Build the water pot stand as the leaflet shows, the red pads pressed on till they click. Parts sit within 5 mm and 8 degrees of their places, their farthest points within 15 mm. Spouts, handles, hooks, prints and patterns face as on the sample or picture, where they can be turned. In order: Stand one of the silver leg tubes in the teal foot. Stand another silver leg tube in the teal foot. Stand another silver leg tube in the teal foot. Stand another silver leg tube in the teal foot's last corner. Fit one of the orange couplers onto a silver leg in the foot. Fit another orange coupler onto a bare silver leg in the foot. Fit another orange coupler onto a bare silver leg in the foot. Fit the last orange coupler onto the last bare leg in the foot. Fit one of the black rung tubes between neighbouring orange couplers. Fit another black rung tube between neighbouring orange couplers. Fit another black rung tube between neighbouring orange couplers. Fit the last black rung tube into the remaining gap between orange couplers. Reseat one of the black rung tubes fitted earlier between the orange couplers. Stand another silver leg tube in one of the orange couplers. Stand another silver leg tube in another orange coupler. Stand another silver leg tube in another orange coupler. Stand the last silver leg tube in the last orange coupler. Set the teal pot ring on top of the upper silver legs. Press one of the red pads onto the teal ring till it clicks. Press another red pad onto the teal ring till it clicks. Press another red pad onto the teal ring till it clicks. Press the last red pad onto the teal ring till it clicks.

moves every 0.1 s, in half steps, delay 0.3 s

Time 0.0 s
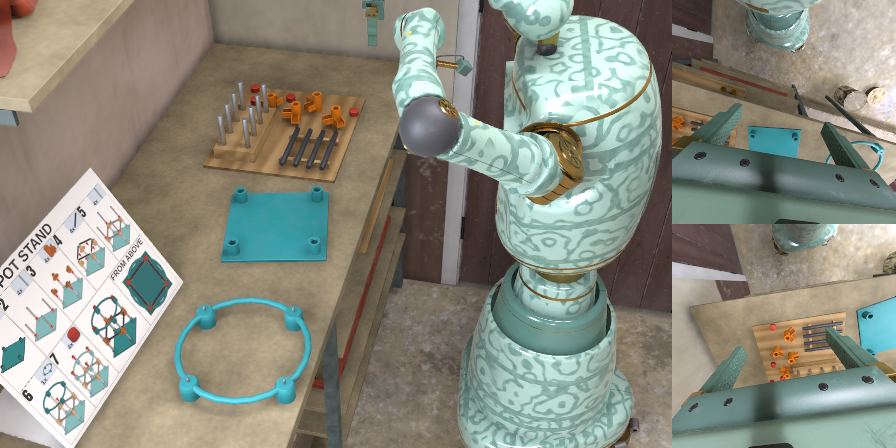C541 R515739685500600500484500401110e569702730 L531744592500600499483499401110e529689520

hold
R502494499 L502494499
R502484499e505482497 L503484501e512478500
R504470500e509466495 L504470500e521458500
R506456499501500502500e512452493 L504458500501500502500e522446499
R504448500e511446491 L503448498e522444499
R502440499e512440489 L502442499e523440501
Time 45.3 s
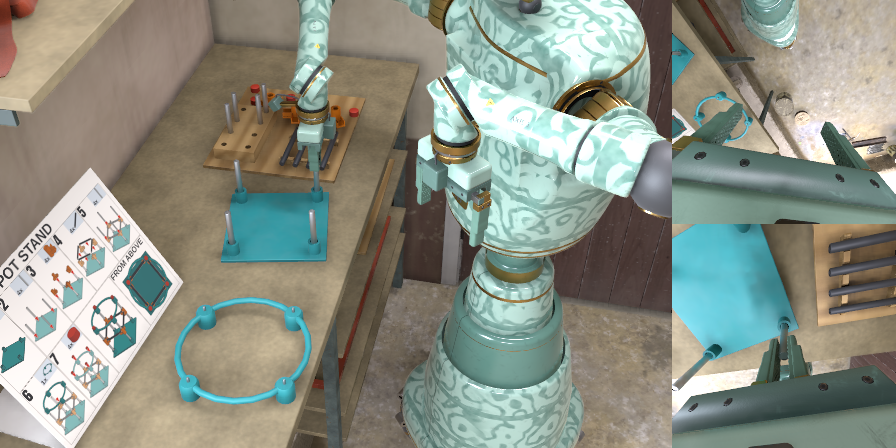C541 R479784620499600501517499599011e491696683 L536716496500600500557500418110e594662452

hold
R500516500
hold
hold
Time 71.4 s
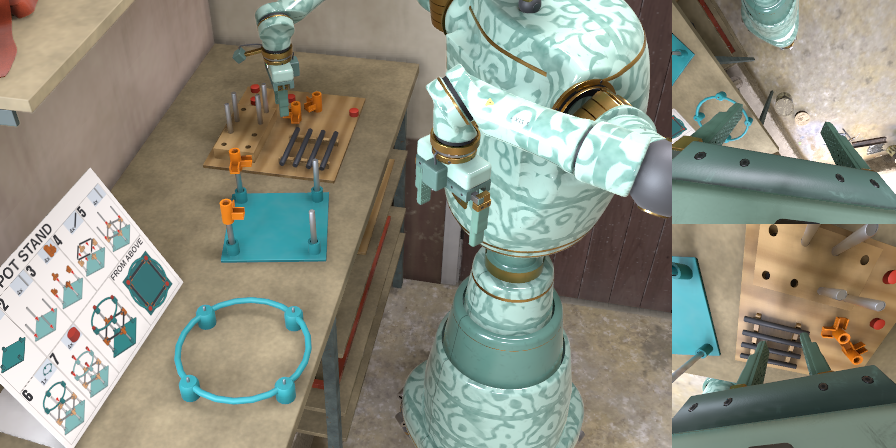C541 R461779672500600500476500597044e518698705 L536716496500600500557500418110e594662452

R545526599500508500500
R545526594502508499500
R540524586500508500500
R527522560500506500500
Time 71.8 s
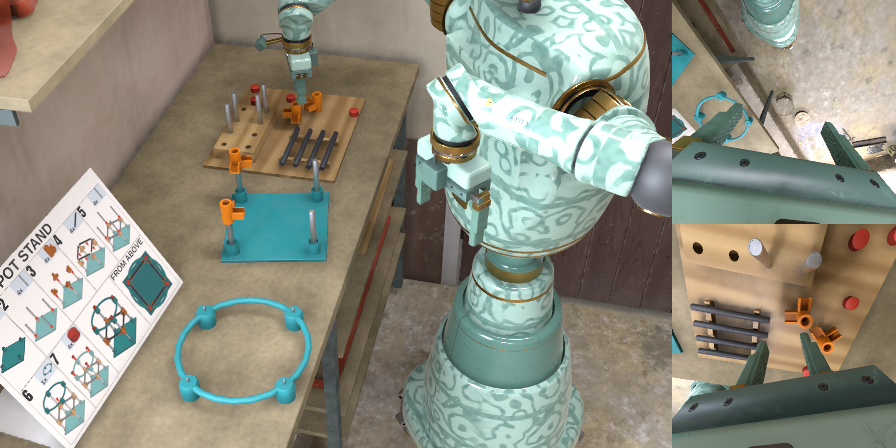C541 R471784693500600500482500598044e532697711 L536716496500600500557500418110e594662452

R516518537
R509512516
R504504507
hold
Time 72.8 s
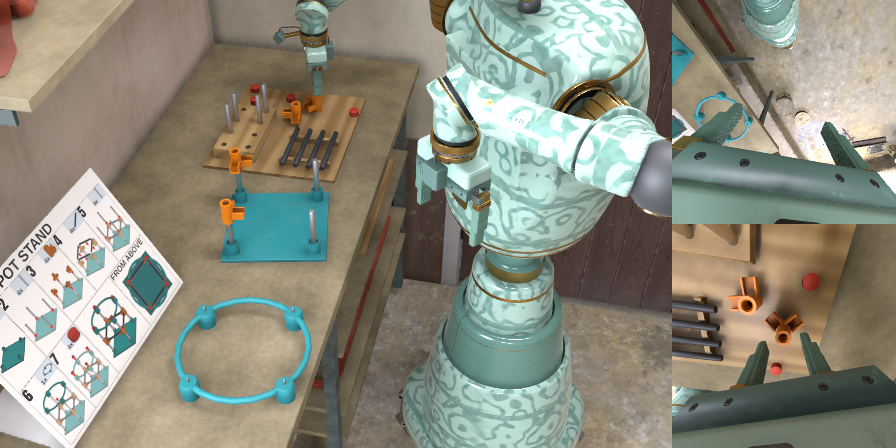C541 R479790710500600500487500599044e540696713 L536716496500600500557500418110e594662452

R502518499
R500526500
R500528500
R502526499
R502520499500502500500
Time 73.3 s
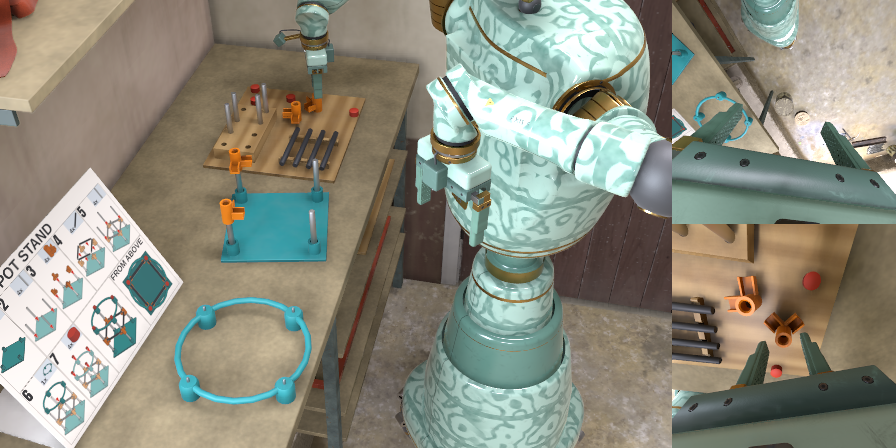C541 R479793709500600500488500599044e539697712 L536716496500600500557500418110e594662452

hold
R500502500
hold
R500500500501500502460
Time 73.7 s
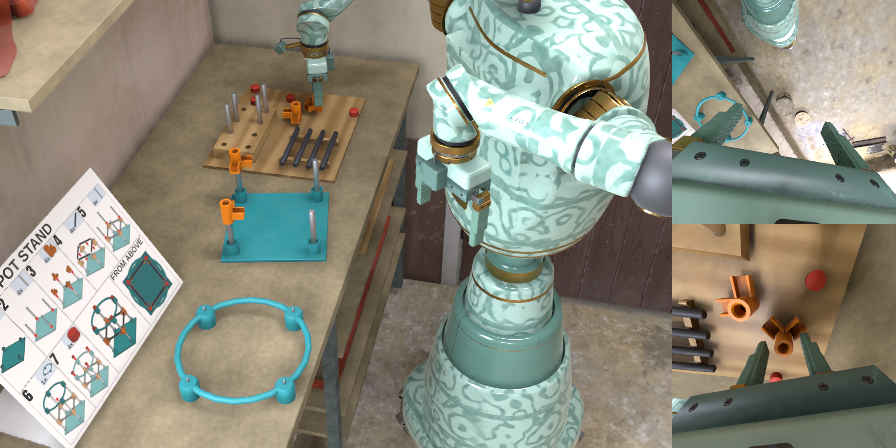C541 R479798709500600500488500599044e536698712 L536716496500600500557500418110e594662452

R500500500500500500460
R503500501500500500467e505506504
hold
R500490500
R499474498500502500500
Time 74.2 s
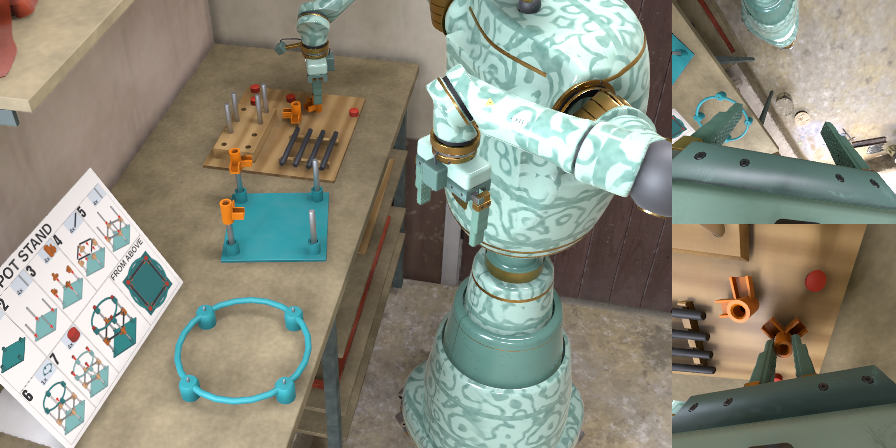C541 R479798709500600500489500599022e536698712 L536716496500600500557500418110e594662452

R501452486500504500500
R503434466500508500500
R505434440500512500500
R503448413499514498500e510498501
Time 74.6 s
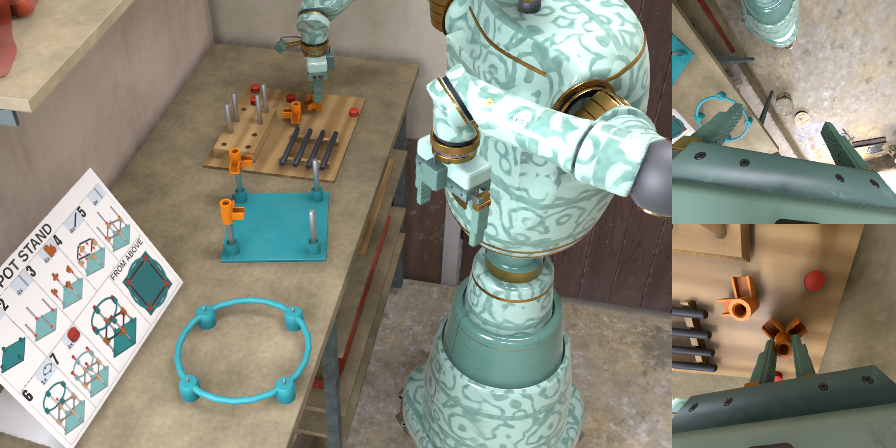C541 R479796709500600500489500599022e538698712 L536716496500600500557500418110e594662452

R503462397499514498500
R505470391499514498500
R505470391500516500500
R507472390500516500500
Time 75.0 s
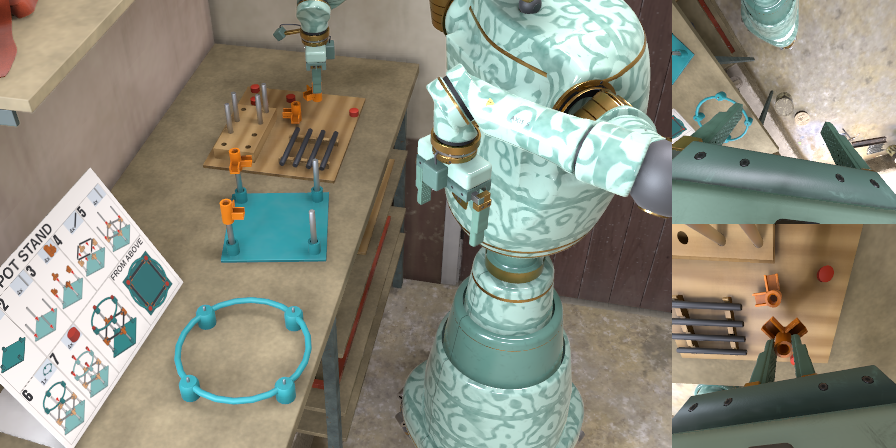C541 R479783698499600500497500600022e543696713 L537716496500600500557500418110e594663452

R507472390499514498500
R505472391499514498500
R505470391499514498500
R505470391500514500500
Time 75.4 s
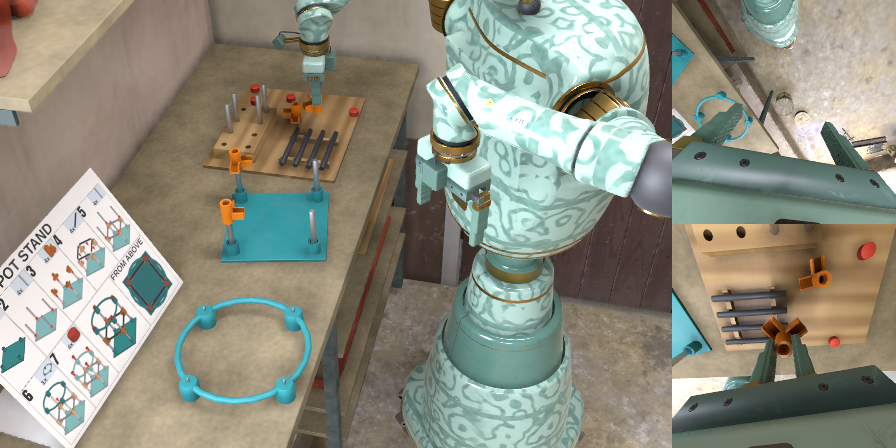C541 R480777675499600501508499600022e537696712 L536716496500600500557499418110e594663452

R505472391498514501500
R505472391498514501500e411504457
R507474390499514498500e407496445
R504476390499514498500
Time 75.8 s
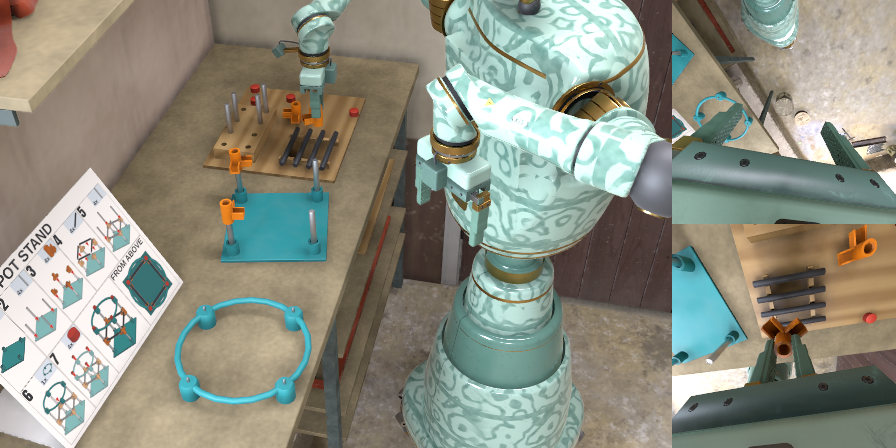C541 R481771653500600501518499598022e523698708 L536716496500600500557499418110e594663452

R505484391499516498500
R505488391500516500500
R506492389498514501500
R506496389498514501500
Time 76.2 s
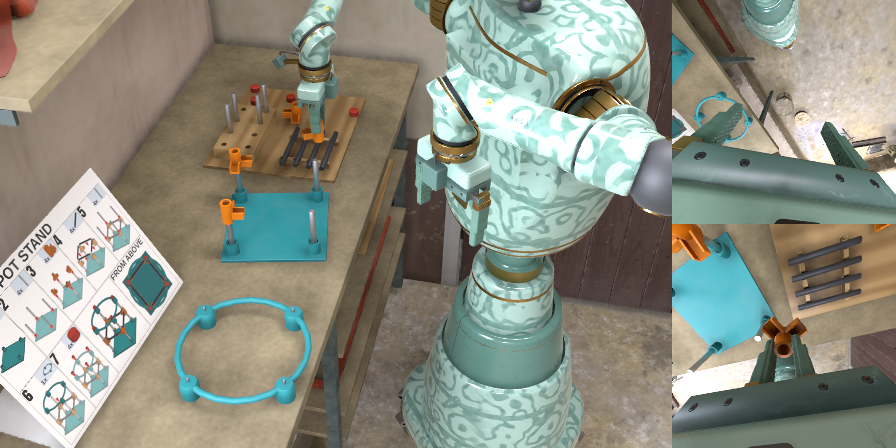C541 R482766629500600501528499596022e504698697 L536716496500600500557499418110e594662452

R506500389498514501500e436506396
R504504390500514500500
R503506392500514500500
R504510399497514499500
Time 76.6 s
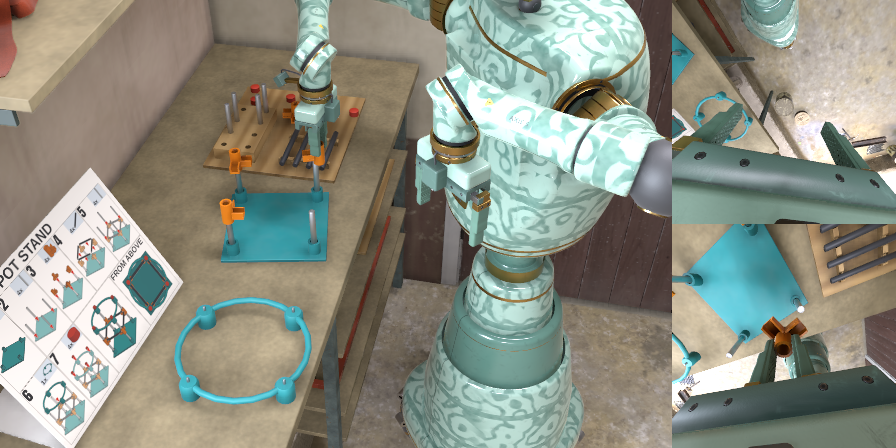C541 R482765606500600501538499592022e487700678 L536716496500600500557499418110e594662452

R504510417498512501500
R502508443498508501500
R500504468
R499500487
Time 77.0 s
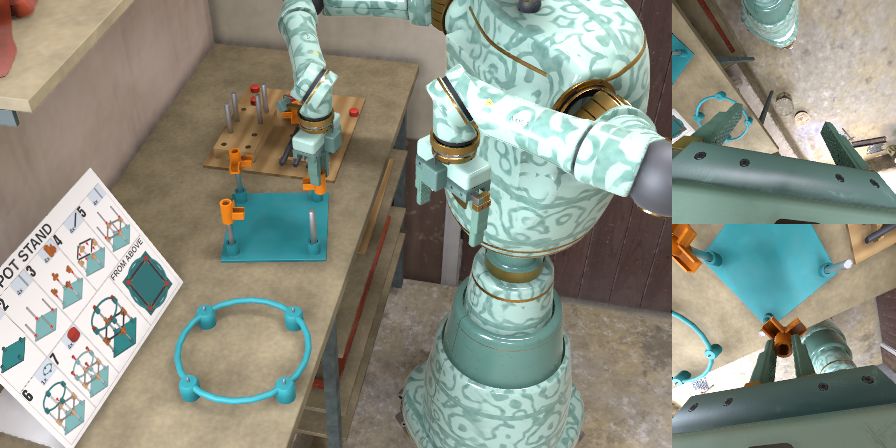C541 R483766584500600501547499588022e477702655 L536716496500600500557499418110e594662452

R500500496
hold
hold
hold
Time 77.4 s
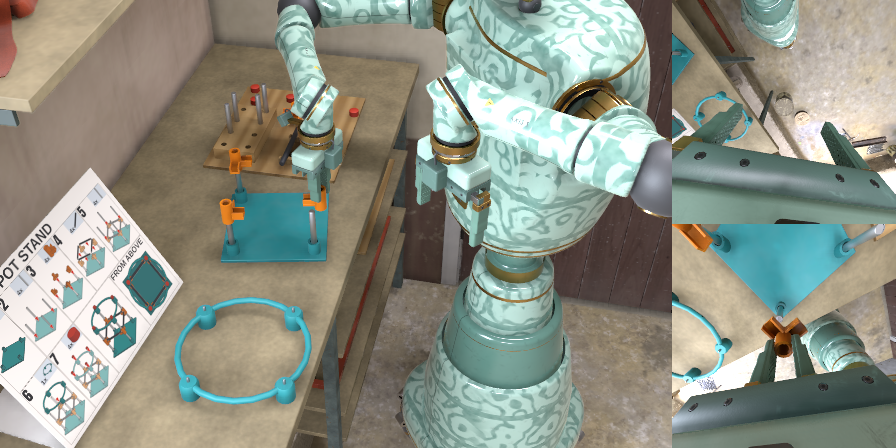C541 R483767575500600500551500586022e475704647 L536716496500600500557500418110e594662452

R491502505
R482508508500498500500
R478514510499498498500
R480518509
R490516506
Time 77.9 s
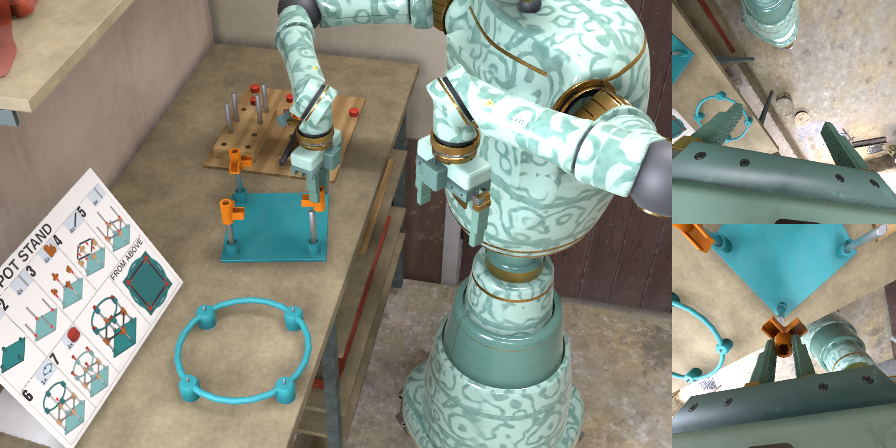C541 R482768575500600500550500586022e475704647 L536716496500600500557500418110e594662452

R497514502
R500514500
R502516499
R502520499
